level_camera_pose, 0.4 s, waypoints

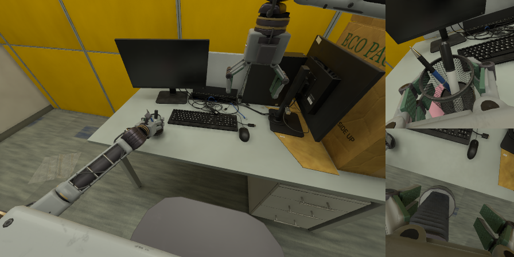R 168 207 370, 0 100 0, 97 0 -23, 112. L -212 514 591, 12 39 91, 99 0 -12, 78. Camera 1348, 0 69 72, 100 0 0
R542552343500600500597500477112 L447629398512539591599500488078

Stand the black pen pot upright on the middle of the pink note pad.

L437630403509539592600499491073
